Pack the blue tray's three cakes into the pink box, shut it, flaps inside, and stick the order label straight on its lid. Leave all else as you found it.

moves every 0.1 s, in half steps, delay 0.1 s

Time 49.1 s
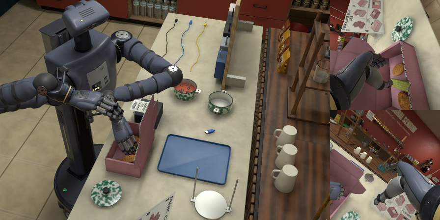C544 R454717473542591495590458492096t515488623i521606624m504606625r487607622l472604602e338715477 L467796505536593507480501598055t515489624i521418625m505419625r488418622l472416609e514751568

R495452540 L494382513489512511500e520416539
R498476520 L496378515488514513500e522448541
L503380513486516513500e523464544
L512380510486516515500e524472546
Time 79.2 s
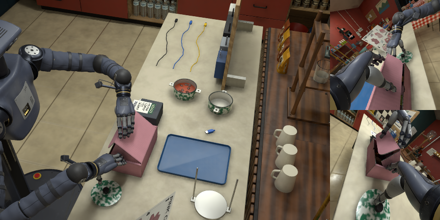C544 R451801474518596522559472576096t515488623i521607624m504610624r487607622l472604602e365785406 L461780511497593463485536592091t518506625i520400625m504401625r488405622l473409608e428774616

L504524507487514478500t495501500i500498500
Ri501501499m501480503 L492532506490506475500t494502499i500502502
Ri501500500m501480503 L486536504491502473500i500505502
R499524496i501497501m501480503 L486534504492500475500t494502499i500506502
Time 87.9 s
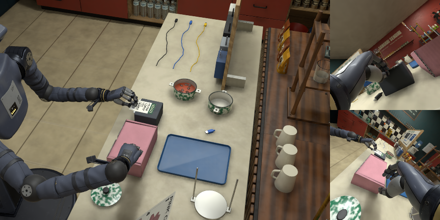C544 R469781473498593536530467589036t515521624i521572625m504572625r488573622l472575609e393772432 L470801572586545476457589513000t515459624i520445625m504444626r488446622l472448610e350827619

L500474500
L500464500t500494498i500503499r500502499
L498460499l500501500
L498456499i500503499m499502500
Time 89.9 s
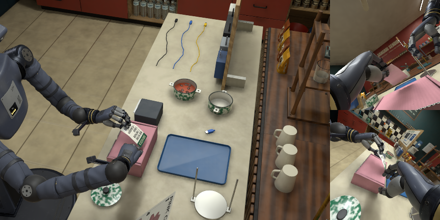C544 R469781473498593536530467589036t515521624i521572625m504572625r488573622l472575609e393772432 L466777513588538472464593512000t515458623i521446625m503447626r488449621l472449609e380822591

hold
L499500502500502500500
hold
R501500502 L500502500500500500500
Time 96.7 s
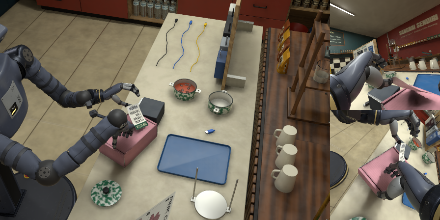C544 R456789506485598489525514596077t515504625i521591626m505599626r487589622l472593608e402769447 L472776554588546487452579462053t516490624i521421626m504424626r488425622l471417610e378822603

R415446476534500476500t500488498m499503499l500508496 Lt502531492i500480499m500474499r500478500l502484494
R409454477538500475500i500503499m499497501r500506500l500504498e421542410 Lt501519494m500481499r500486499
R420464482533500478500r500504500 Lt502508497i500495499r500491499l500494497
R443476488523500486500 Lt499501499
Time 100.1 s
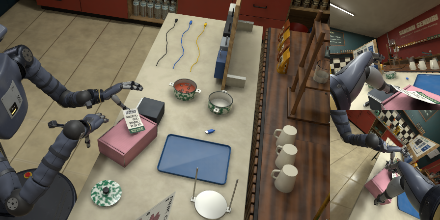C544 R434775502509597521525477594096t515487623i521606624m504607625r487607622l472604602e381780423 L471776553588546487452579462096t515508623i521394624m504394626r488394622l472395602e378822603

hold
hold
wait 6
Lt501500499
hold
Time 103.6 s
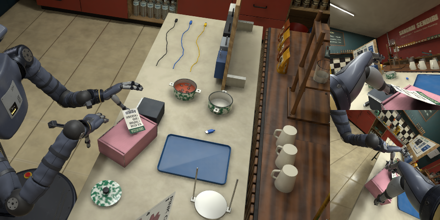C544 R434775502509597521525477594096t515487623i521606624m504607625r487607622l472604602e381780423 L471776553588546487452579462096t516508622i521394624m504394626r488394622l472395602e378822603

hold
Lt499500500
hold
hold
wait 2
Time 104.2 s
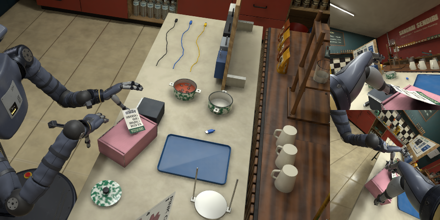C544 R434775502509597521525477594096t515487623i521606624m504607625r487607622l472604602e381780423 L471776553588546487452579462096t515508622i521394624m504394626r488394622l472395602e378822603

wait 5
Lt501500500
hold
hold
hold
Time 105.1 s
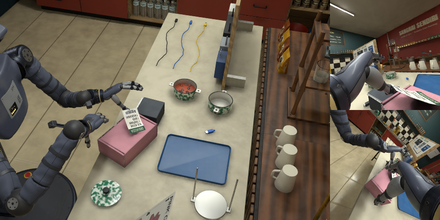C544 R434775502509597521525477594096t515487623i521606624m504607625r487607622l472604602e381780423 L471776553588546487452579462096t516508623i521394624m504394626r488394622l472395602e378822603

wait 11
Lt499500500
hold
hold
R501518498502520501500
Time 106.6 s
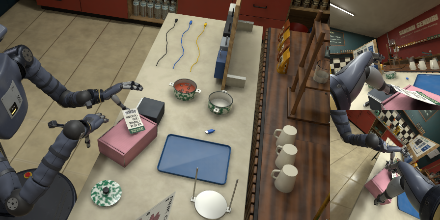C544 R434775502509597521525477594096t515487623i521606624m504607625r487607622l472604602e381780423 L471776553588546487452579462096t515508622i521394624m504394626r488394622l472395602e378822603

R501536496501540502500
R502544494501548502500
R502546492502552501500
R502546494502554501500
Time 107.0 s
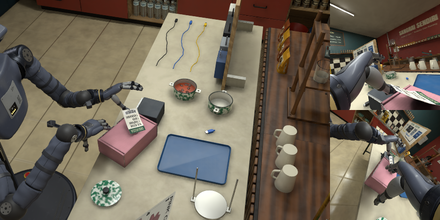C544 R435783501514597519552477582096t515487623i521606624m504607625r487607622l472604602e375783419 L471775553588546487452579462096t515508622i521394624m504394626r488394622l472395602e378822603

R502546494502552501500 L501500498t501500500
R501548496502548501500 L500494485e518490497
R503548497502542501500 L500486469e533480495
R503544497500526500500 L502482463e541474493
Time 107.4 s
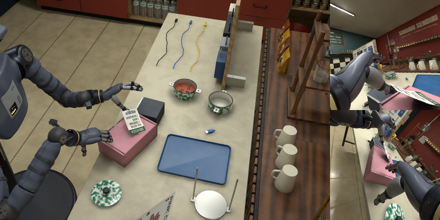C544 R435792500519597515577476560096t515487623i521606624m504607625r487607622l472604602e369788418 L471775552588546487452579462096t516508623i521394624m504394626r488394622l472395602e380821603

R501540498 L504482462e544472491
R496534499 L508480465e544470490
R495526496 L512478466e544466490
R497518497 L515476467e546462490
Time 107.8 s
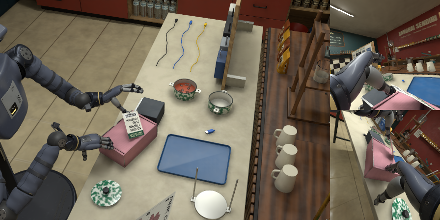C544 R435801499521597513583475550096t515487623i521606624m504609625r487607622l472604602e365792418 L473770543588546487453579462096t516508623i521394624m504394626r488394622l472395602e389815601

Rm501496501 L517478467e543462487
L521482470e533470480
Ri500497501m501494502 L522482473e523480475
R498512499m500494502 L523484477e518484474
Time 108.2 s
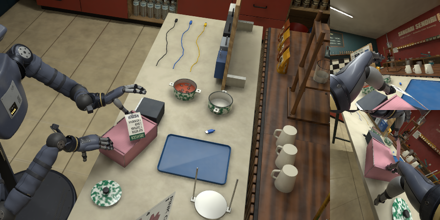C544 R435802499523596513582474550096t515487623i521608623m504610624r487607622l472604602e364793418 L477766536588546487453579462096t516508623i521394624m504394626r488394622l472395602e398807598

Ri500497501m500493502 L522486479e515484477
Ri500497501m500492502 L517484484e514484481
Ri500497501 L509480490
Rm501492502 L505478497t499500500
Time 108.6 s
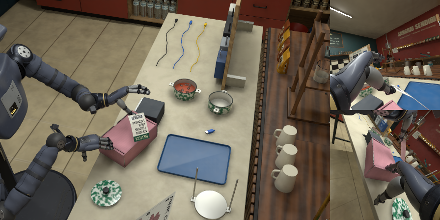C544 R435801499523596513582473550096t515487623i521606624m504609624r487607622l472604602e364793418 L480762532588546487452579462096t516508623i521394624m504394626r488394622l472395602e401804593

Ri500497501 L504480499
Rm501491502 L502480499
Rm500491503 L502478499
L503478497
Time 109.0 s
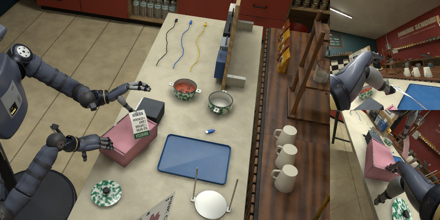C544 R435801499523596513582473550096t515487623i521606624m504608624r487607622l472604602e364793418 L481757532588546487452579462096t515508622i521394624m504394626r488394622l472395602e403802591

Rm500491503 L503482497
Rm501490502 L502488499
hold
Lt501500500
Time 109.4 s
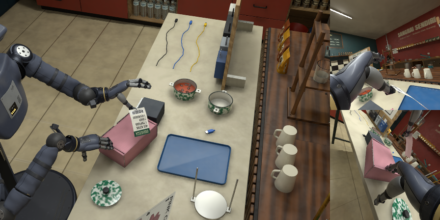C544 R435801499524596514582473550096t515487623i521605624m504608625r487607622l472604602e364793418 L481754531588546487452579462096t515508622i521394624m504394626r488394622l472395602e405800590

Rm500490502
hold
hold
Rm500489501
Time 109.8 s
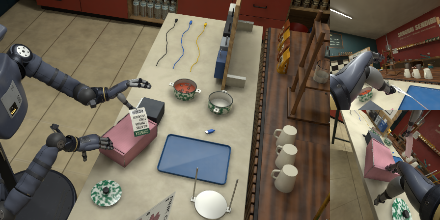C544 R435801499524596513582473550096t515487623i521605624m504608625r487607622l472604602e364793418 L481754531588546487452579462096t516508623i521394624m504394626r488394622l472395602e405800590

hold
Rm501489502
Ri500499500
hold
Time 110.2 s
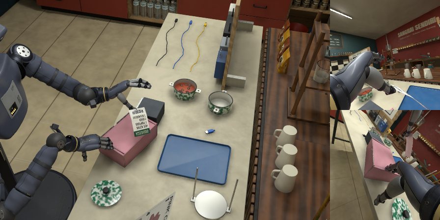C544 R435801499524596513582473550096t515487623i521605624m504607625r487607622l472604602e364793418 L481754531588546487452579462096t516508623i521394624m504394626r488394622l472395602e405800590

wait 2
Ri500500499
hold
Ri500501499
hold
Ri500502499m501489502
Ri500503498 Lt499500500
hold
Ri500503498
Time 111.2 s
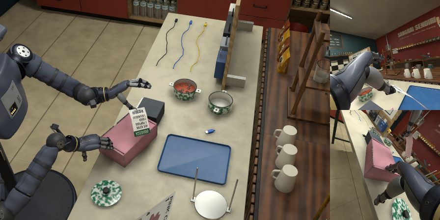C544 R435801499524596513582473550096t515487623i521605624m504607625r487607622l472604602e364793418 L481754531588546487452579462096t516508623i521394624m504394626r488394622l472395602e405800590

Ri500504498
Ri500504498
Ri500504498m500488502
Ri500504498
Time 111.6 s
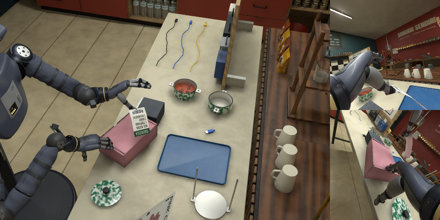C544 R435801499524596513582473550096t515487623i521606624m504607625r487607622l472604602e364793418 L481754531588546487452579462096t515508623i521394624m504394626r488394622l472395602e405800590

hold
Ri500505497m500487502 Lt501500500
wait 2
Ri500501500
Ri500499500m501486502
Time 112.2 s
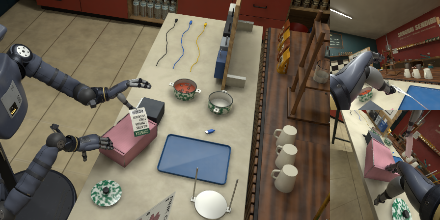C544 R435801499524596513582473550096t515487623i521607624m504607625r487607622l472604602e364793418 L481754531588546487452579462096t516508623i521394624m504394626r488394622l472395602e405800590

hold
hold
hold
Ri500499501
Rm500486502
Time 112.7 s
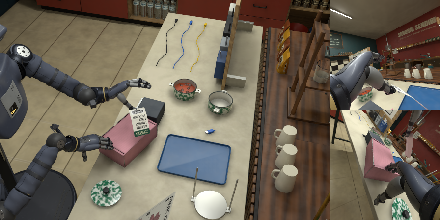C544 R435801499524596513582473550096t515487623i521607623m504607625r487607622l472604602e364793418 L481754531588546487452579462096t516508623i521394624m504394626r488394622l472395602e405800590

Rm500485502
hold
R500514494498500508500
R507514481498502508500
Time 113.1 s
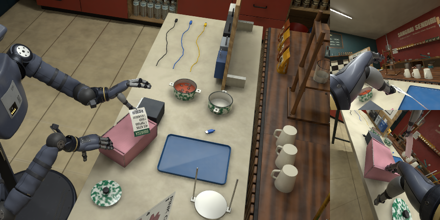C544 R435801499524596513582473550096t515487623i521606624m504607625r487607622l472604602e364793418 L481754531588546487452579462096t516508623i521394624m504394626r488394622l472395602e405800590

R512514470498504508500
R517516461498506508500
R516516465498506508500
R510516478
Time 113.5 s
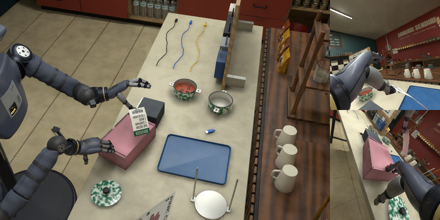C544 R438801494524596514583473549096t515487623i521606624m506604625r487607622l472604602e362791416 L481753532588546487453579462096t516508623i521394624m504394626r488394622l472395602e405800590

R505510489m497489503 Lt499500500
R502492492m496490503
R507476490498500508500m496491502 L499504498500498500500
R519466484503492505500m497495501 L488508492503492497500
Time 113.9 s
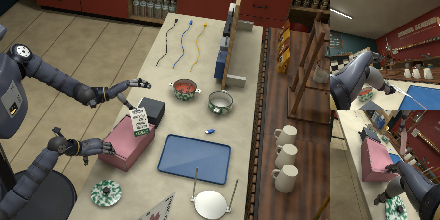C544 R438799492522597513584475548096t515487623i521606624m504598628r487607622l472604602e362790415 L481754532588546487453579462096t515508622i521394624m504394626r488394622l472395602e405800590

R533456478508480502500m499504499 L477512487506486493500
R546442469514464502500m501510498 L473516486507484491500e495506482
R554434463518456501500m502510498 L475516485507484491500
R550442468517462499500 L475518485507484491500t501500500
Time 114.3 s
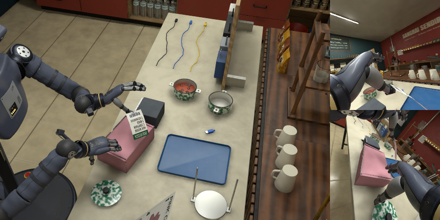C544 R446788486516596524573472562096t515487623i521606624m503602626r487607622l472604602e365784414 L476756529591542498461583461096t515508623i521394624m504394626r488394622l472395602e404801587

R534458481513472497500 L475518487507484491500
R515480492506486500500 L473516486508484492500
R502494499 L473516486508484492500
L473516486507484491500e497500482
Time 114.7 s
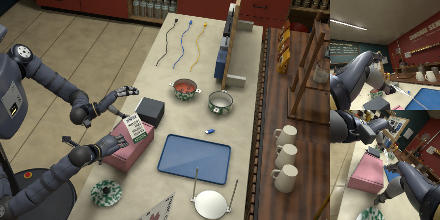C544 R452781483512593534562467571096t515487623i521606624m504606626r487607622l472604602e372782416 L471760527593535511471588461096t516508623i521394624m504394626r488394622l472395602e402803582

L475516487507484491500e506490487
L477516487507484491500e513482491
L478514488506488493500e513482491
L487508494e508490494
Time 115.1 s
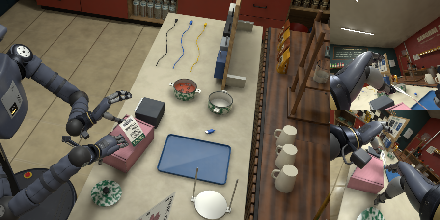C544 R452781483512594533562467571096t515487623i521606624m504606626r487607622l472604602e372781416 L465763524593528524482591463096t516508623i521394624m504394626r488394622l472395602e402801579

L496502499500498500500
hold
hold
hold
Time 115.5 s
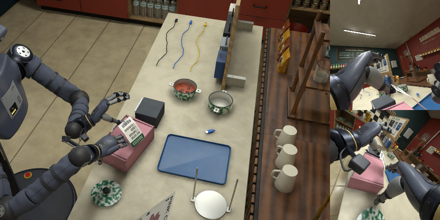C544 R452781483512594533562467571096t515487623i521606624m504606626r487607622l472604602e372782416 L464764524593527526483592463096t516508623i521394624m504394626r488394622l472395602e403800578

hold
L500500500
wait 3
Lt499500500
hold
hold
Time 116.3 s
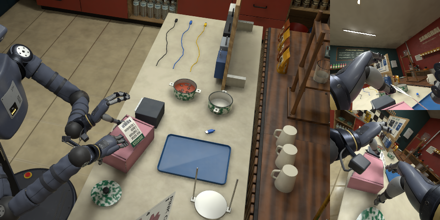C544 R452781483512594533562467571096t515487623i521606624m504606626r487607622l472604602e372782416 L464764524593527526483591463096t516508623i521394624m504394626r488394622l472395602e403800578

hold
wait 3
Lt501500500
hold
hold
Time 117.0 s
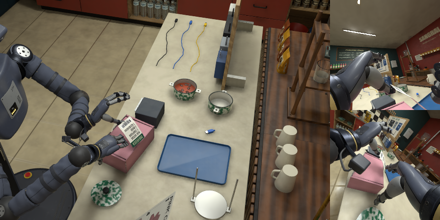C544 R452781483512594533562467571096t515487623i521606624m504606626r487607622l472604602e372782416 L464764524593527526483591463096t515508623i521394624m504394626r488394622l472395602e403800578

hold
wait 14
Lt499500500
hold
R498500499500496500500t500508502i500493501m500493500r500492500l500495503 L496502499500498500500
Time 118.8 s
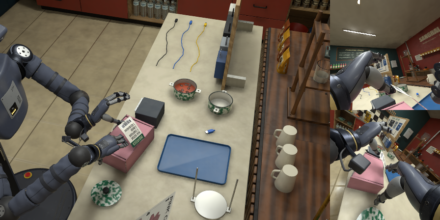C544 R452781483512594533562467571096t515487623i521606624m504606626r487607622l472604602e372782416 L464764524593527526483591463096t516508623i521394624m504394626r488394622l472395602e403800578

R497500495502488501500t500512501i500488501m500489499r500488500l500491505 L488506499500492500500e503494490
R498500493502482501500t500512501i500487500m500489499r500488500l500491504 L480508497500488500500e504488485
R496500493501480498500t500512500i500489500m500488500r500488500l501491504 L478508496502486501500e505488483
R498500493500484500500t500512500i500488500m500487500r500488500l501492503 L478508496502486501500t501500500e503488482
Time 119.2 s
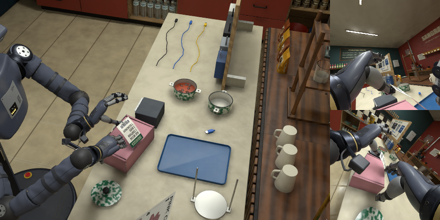C544 R452781482509593535556466576081t515499624i521593625m504595625r487595622l472596607e373782417 L462765523591527530485591462096t515508623i521394624m504394626r488394622l472395602e404799576

R499500496500492500500t500512500i500487500m500488500r500488500l500486502 L480508498500486500500e503490482
Rt500511500i500488500m500488500r500488500l500487501 L484506500500490500500e502492486
Rt500510500i500495500m500489500r500489500l500491499 Le502496492
Rt500509500i500495500m500495500r500495500l500498499 L498500499
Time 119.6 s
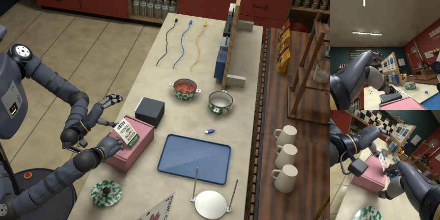C544 R451781481507593536550466580052t515513624i521578625m504580625r487580622l473580610e374782418 L457766523588527539489592462096t516508623i521394624m504394626r488394622l472395602e404797573

Rt500502500i500496500m500496500r500497500l500497500
Rt500503500
Rt501505499i500497500m500497500
Rt500502500i501500500m500499500r500499500
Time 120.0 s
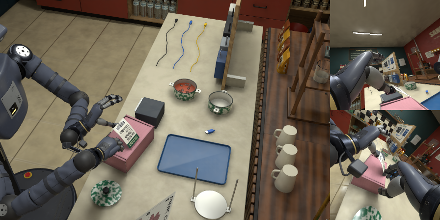C544 R451781481507593536550466580039t515519625i521573625m504573625r487574622l473576609e374782418 L457766523588527539489592462096t516508623i521394624m504394626r488394622l472395602e405797573

Ri500501500
Ri500501500m500501500
hold
hold
hold
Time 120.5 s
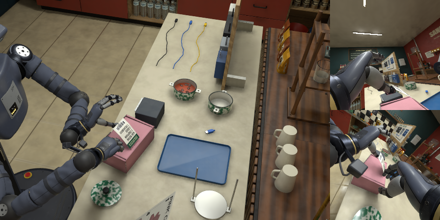C544 R451781481507593536550466580036t515521624i521572625m504573625r487573622l473575609e374782418 L457767523588527539489592462096t516508623i521394624m504394626r488394622l472395602e405797573

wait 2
Le491510493
Le475528487
Le464538482
L499500502500498500500e460538480
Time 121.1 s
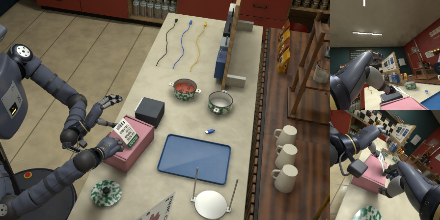C544 R451781481507593536550466580036t515521624i521572625m504573625r487573622l473575609e374782418 L457766523588527539488592462096t516508623i521394624m504394626r488394622l472395602e402800571

Le469528483
Lt499500500
hold
R499498502 L500500500
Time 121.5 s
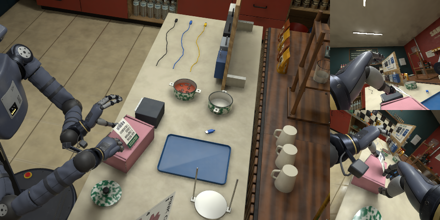C544 R451781481507593536550466580036t515521624i521572625m504573625r487573622l473575609e374782418 L457767523587528540489592462096t516508623i521394624m504394626r488394622l472395602e396805568

hold
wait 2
R500500500
Lt501500500
L499504502
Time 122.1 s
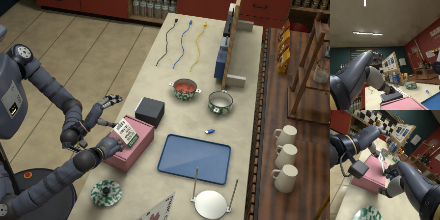C544 R451781481507593536550466580036t515521624i521572625m504573625r487573622l473575609e374782418 L457767523588527540489592462096t515508623i521394624m504394626r488394622l472395602e396805568

L499514502e500502506
L498522501e503500511
L495524503e504500514
R503500505498500501500 L492524506e504502516
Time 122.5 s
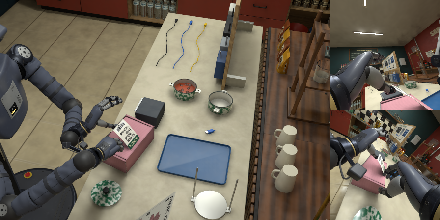C544 R451781481507593536550466580036t515521624i521572625m504573625r487573622l473575609e374782418 L457769523588527540489592462096t516508623i521394624m504394626r488394622l472395602e396806570

R513502520495500503500 L490524507e504502516
R525504538491498504500 L490522507e502502515
R535504553488498507500 L490522507e503502513
R542506564485498508500 L490524507e503502513
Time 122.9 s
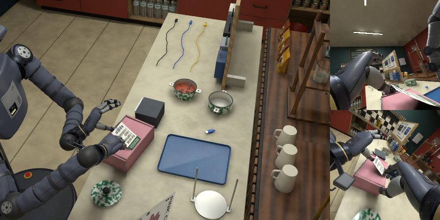C544 R454782485505595532550470581036t515521624i521572625m504573625r487573622l473575609e379780421 L455774524588527540489592462096t516508623i521394624m504394626r488394622l472395602e397806573

R544508566485498508500 L490522507e503500513
R540510559483498508500 L488522507e501502513
R529514543483498508500 L488524505e497506510
R520516533481498509500 L491520504
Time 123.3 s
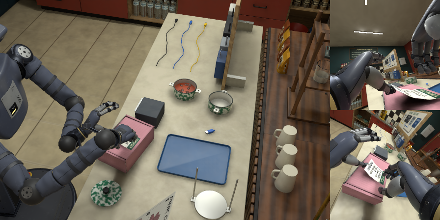C544 R462783497498597523550481584036t515521624i521572625m504573625r487573622l473575609e392775433 L453779526588527540489592462096t516508623i521394624m504394626r488394622l472395602e397806576

R514520525478498511500
R513524522478498513500
R511526520478498513500 L500500500
R508522515481498509500
